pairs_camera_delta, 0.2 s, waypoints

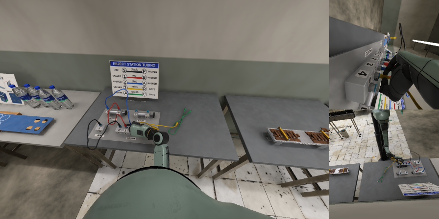R -196 112 785, -25 -31 92, -97 7 -24, 0, tips 20 43 128, 25 67 130, 8 54 76, -14 52 67. Base. Head -15 48. Camera 736, 0 -67 -74

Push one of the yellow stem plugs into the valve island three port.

position x=+1 y=-1 z=-2 rotation rx=+0.4 ry=+0.0 rz=+0.0 thumb thumb_x=+6 thumb_y=+23 thumb_z=-13 index index_x=+5 index_y=-21 index_z=-14 middle middle_x=+0 middle_y=+0 middle_z=-1 ring ring_x=+0 ring_y=+1 ring_z=+0 | base forward=+0 left=+0 turn_left=+0.0 | head pan=+0.3 tilt=+0.1
